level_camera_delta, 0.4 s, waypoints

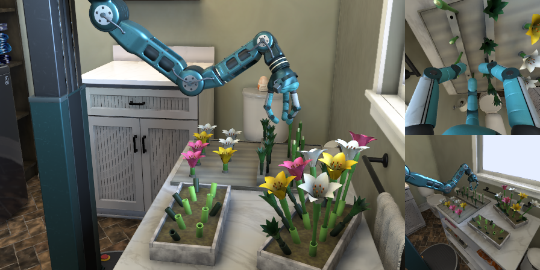R 255 393 1339, 6 100 2, -63 2 77, 27, tips 0 -22 153, 19 11 152, -19 11 152. Base. Camera 585, 0 32 95, 100 0 0

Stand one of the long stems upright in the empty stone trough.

R555506500498474506501t500500500i500500500m500500500
